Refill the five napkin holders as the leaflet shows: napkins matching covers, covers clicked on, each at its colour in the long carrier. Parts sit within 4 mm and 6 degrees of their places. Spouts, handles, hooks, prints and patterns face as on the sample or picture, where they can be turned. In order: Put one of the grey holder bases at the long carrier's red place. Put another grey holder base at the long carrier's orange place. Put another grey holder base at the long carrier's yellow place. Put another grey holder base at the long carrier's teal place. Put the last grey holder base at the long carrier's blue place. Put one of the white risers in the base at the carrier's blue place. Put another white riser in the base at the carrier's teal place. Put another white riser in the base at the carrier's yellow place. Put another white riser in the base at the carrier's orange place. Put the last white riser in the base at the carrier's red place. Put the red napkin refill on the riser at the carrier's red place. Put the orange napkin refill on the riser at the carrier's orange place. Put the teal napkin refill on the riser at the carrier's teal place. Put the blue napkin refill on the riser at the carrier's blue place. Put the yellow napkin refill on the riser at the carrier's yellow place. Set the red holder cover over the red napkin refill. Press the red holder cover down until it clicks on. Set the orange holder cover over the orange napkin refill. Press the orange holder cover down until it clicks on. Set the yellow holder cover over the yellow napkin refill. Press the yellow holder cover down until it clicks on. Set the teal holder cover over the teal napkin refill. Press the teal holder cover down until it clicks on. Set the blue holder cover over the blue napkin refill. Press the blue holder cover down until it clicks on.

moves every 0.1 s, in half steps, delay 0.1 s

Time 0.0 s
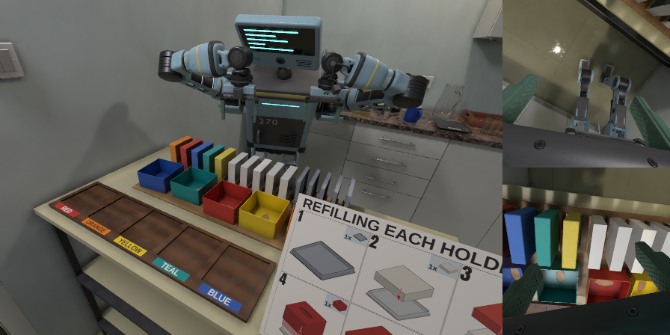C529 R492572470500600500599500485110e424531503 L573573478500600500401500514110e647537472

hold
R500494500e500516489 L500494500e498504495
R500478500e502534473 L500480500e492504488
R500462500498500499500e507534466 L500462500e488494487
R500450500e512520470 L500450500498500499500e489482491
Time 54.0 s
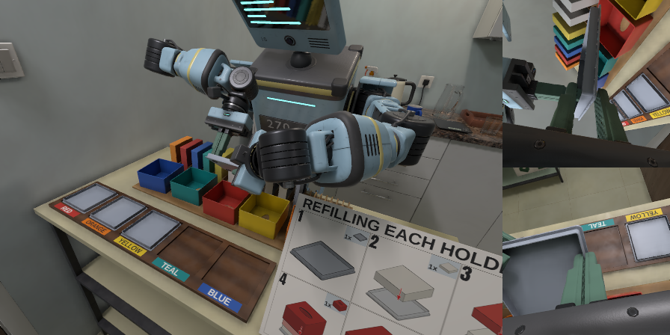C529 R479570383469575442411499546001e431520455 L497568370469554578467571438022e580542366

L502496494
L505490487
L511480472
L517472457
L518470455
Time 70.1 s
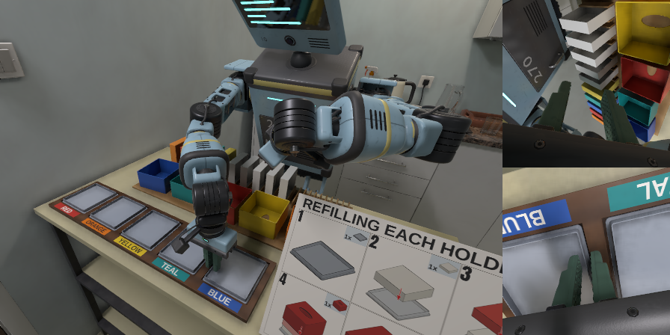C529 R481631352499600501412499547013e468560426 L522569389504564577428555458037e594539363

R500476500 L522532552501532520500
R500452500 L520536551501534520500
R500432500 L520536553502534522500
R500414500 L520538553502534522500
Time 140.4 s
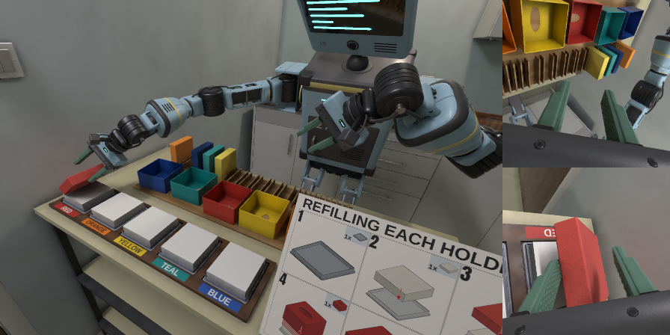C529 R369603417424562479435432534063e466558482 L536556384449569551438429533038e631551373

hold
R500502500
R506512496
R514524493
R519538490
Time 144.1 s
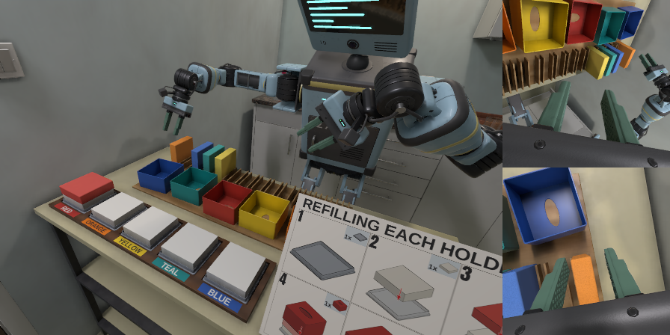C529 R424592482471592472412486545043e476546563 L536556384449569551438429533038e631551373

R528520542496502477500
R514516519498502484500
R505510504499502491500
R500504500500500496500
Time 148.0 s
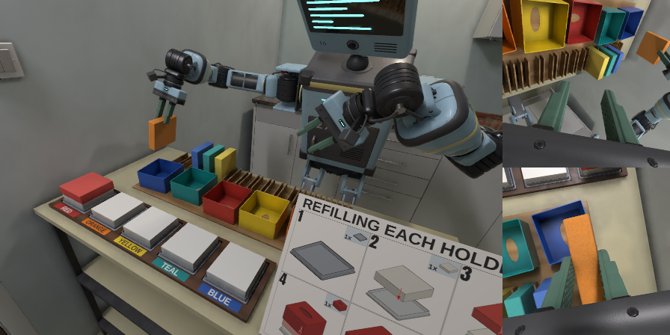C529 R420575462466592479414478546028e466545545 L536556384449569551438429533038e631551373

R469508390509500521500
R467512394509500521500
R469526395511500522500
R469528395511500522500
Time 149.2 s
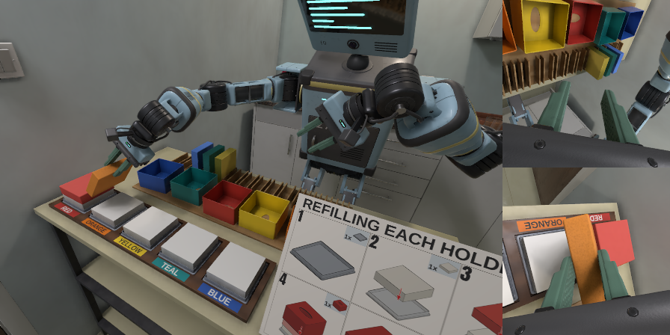C529 R402592400430572498433435536028e469551474 L536556384449569551438429533038e631551373

R496528500
R499512502501500503500
R499502502
hold
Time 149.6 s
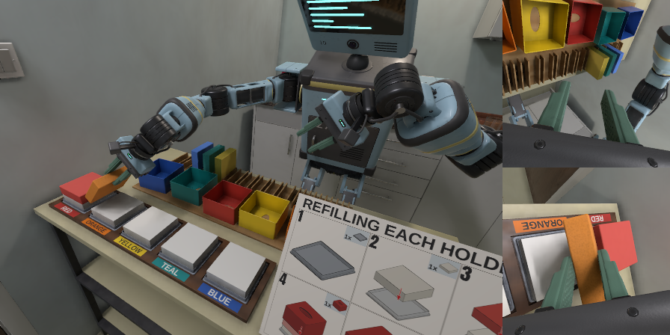C529 R402597400427569500436432534028e471554471 L536556384449569551438429533038e631551373

hold
hold
R501506498
R501514498
R501524498
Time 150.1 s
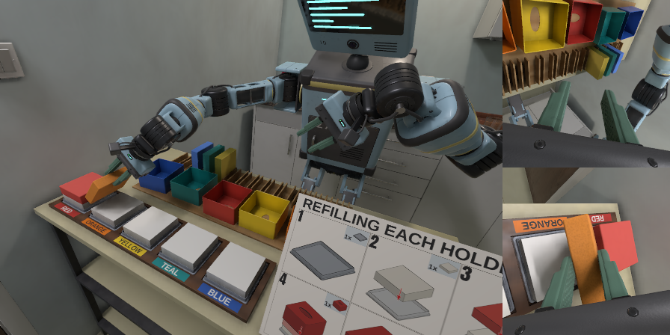C529 R402598400427569500436432535028e471555471 L536556384449569551438429533038e631551373

R500528500
R500522500
R500510500499502502500
R501504498
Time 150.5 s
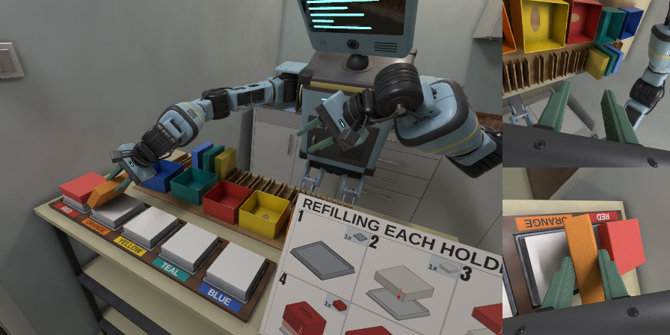C529 R402602400427569500436432535028e471557471 L536556384449569551438429533038e631551373

R500502500500500500535
hold
hold
hold
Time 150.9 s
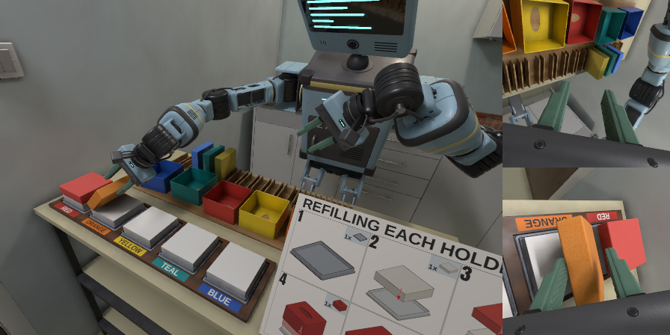C529 R402603400427568500436432535052e472557470 L536556384449569551438429533038e631551373

hold
hold
R503502499
R508512497
R514524493
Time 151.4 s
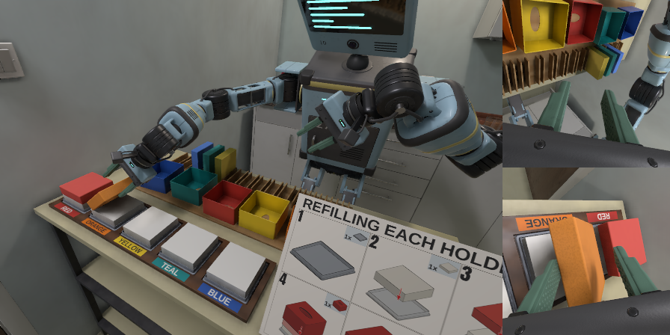C529 R402603400427568500436432535063e472557470 L536556384449569551438429533038e631551373

R517538490
R520546489
R524548488
R527540487
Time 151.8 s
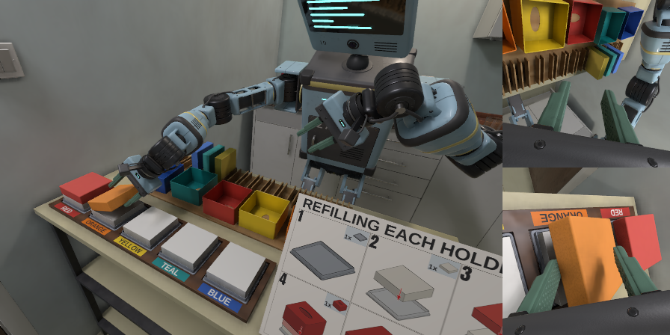C529 R406612398427568501436431535063e473561469 L536556384449569551438429533038e631551373

R522526487
R514514493
R500506500
R491502505
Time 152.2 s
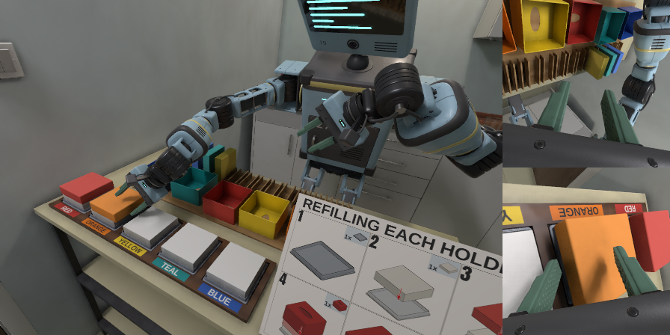C529 R410617396427568500436431535063e475564467 L536556384449569551438429533038e631551373

R483500510
R480500511
R484500509
R490498504
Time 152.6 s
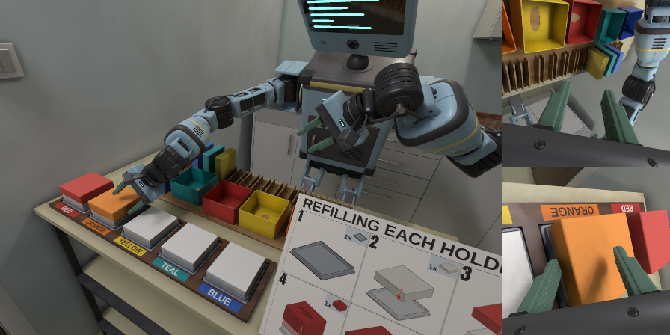C529 R406617398427568500436431535063e475564467 L536556384449569551438429533038e631551373

R501484498
R511468494
R522450487
R526438489e490464503
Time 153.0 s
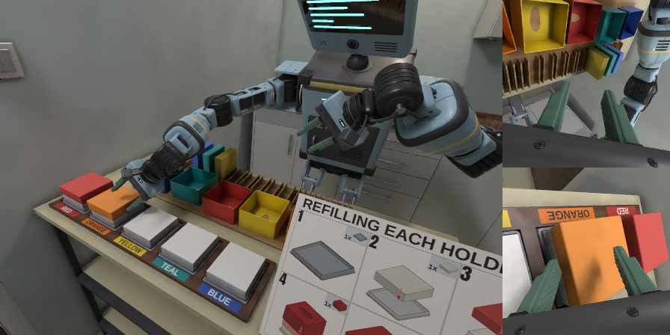C529 R407612397427568500436431535063e474562468 L536556384449569551438429533038e631551373

R526432500501500498500
R525438519498500495500
R535456547494500489500
R548472569491500484480
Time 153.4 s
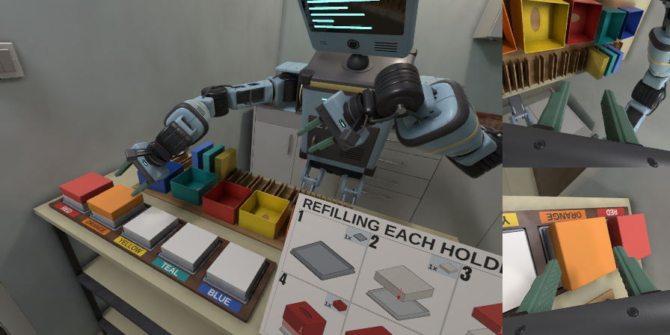C529 R413599398429570499434434536063e470555472 L536556384449569551438429533038e631551373

R557478583490500481500
R564478588491500479500
R567478590489500478500
R567478592489500478500
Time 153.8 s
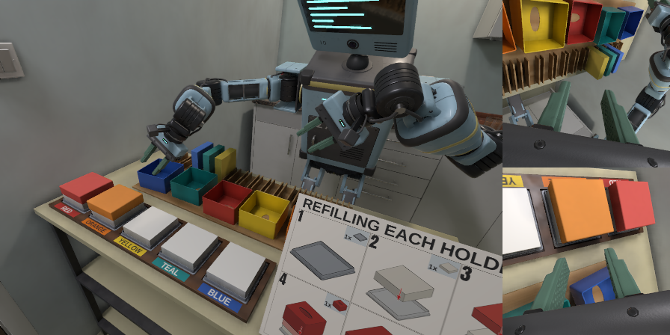C529 R426594416439579493426446540043e462552494 L536556384449569551438429533038e631551373

R566482593489500478500
R567488592490500477500
R568494592490500477500
R568500592490500477500
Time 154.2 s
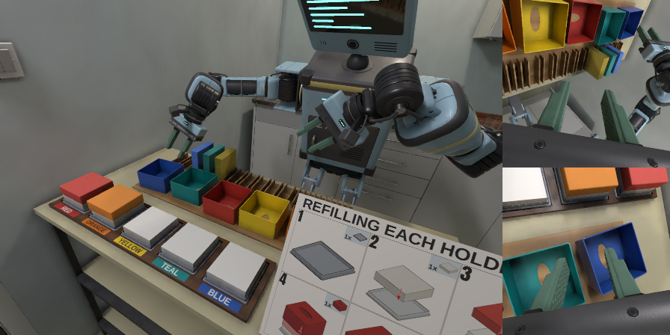C529 R441590435452587486419462544043e460550517 L536556384449569551438429533038e631551373

R568506592490500477500
R568508592489500478500
R568508592489500478500
R567506590490500477500e551480615
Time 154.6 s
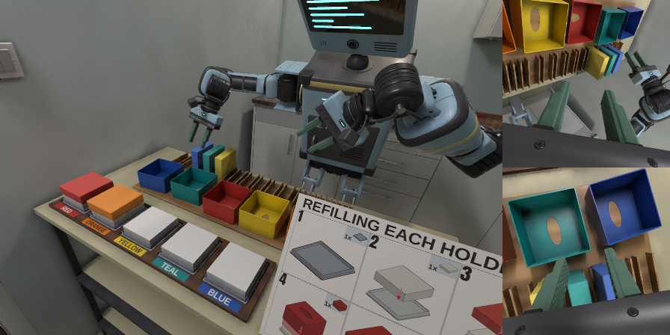C529 R455591455466591479414478546043e464547540 L536556384449569551438429533038e631551373

R558510575490500477500e553488599
R544516552489500478500e548488578
R524516527490500483500e533492546
R511516511494500487500
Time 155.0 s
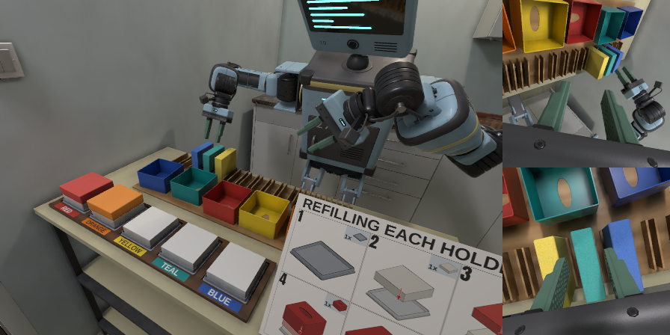C529 R467594469480594471412495547043e475543561 L536556384449569551438429533038e631551373

R502506501
hold
hold
R499514502
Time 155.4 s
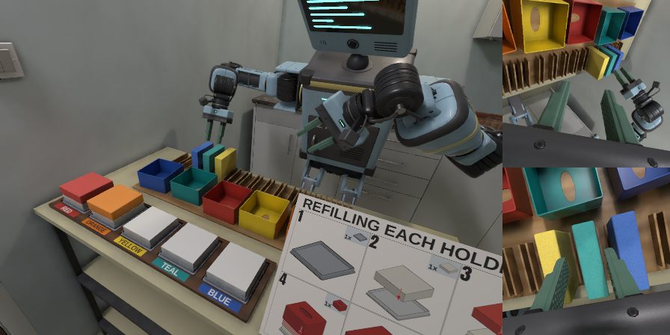C529 R467595470484594470412500547043e477543564 L536556384449569551438429533038e631551373

R499530504500498500500
R499542504
R499544502
R500538500
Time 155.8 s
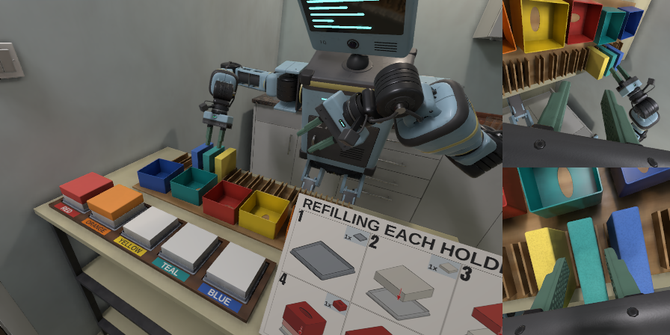C529 R467602471484594469411500546043e478543564 L536556384449569551438429533038e631551373

R500528500
R500516500
R500506500
R500502500
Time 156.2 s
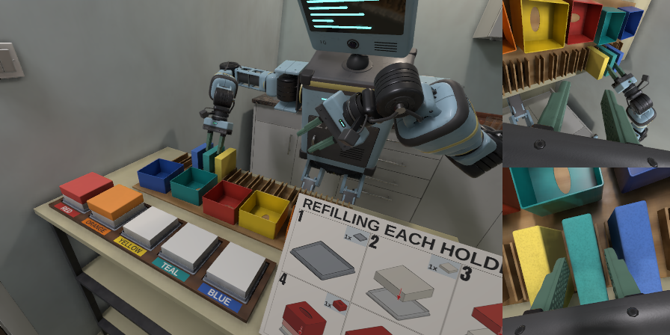C529 R467607471484594469411500546043e477543563 L536556384449569551438429533038e631551373

R500500500501500498483
hold
R500500500500500500500
hold
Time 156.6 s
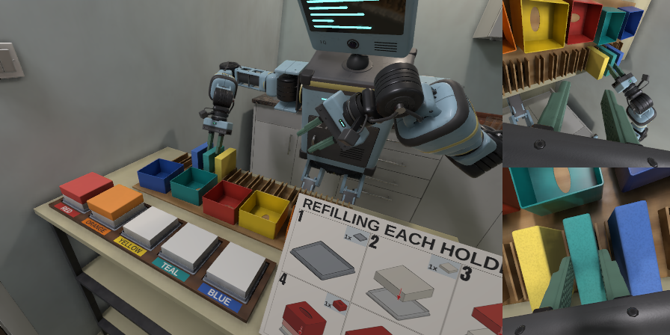C529 R467607471485594470411500546029e477543563 L536556384449569551438429533038e631551373

R500498500
R500486500
R500468500500500500496
R500442500
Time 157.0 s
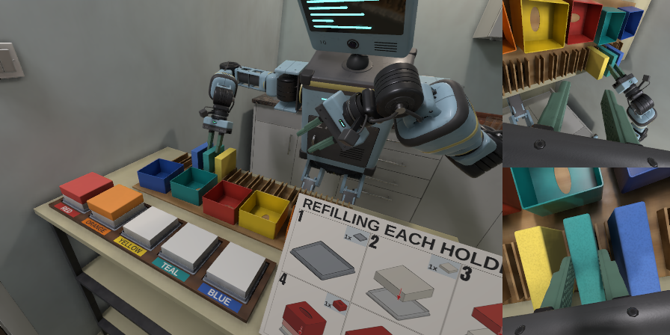C529 R467605471485594470411500546029e477543563 L536556384449569551438429533038e631551373

R500418500
R500400500e499504497
R500394496e489508485
R498410478499500497500
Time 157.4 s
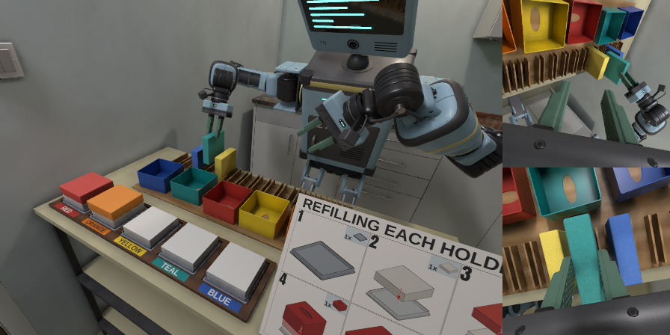C529 R467587471484594470411500546028e478543564 L536556384449569551438429533038e631551373

R495432453497500492500
R493464422493500486500
R492488397490500481500
R492500385490500481500
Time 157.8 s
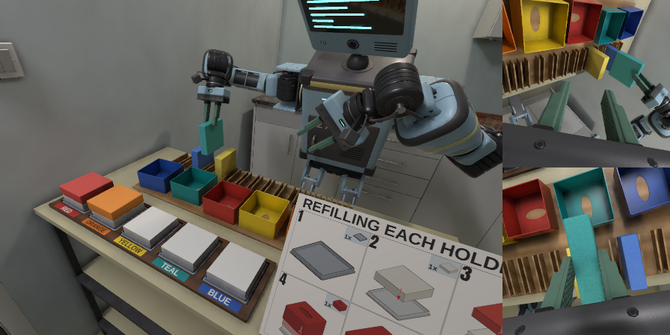C529 R466574458491594466412509546028e470544553 L536556384449569551438429533038e631551373

R493500383489500480500
R493500383489502480500
R491502384489502480500e478508405
R491506384488500482500e485506410
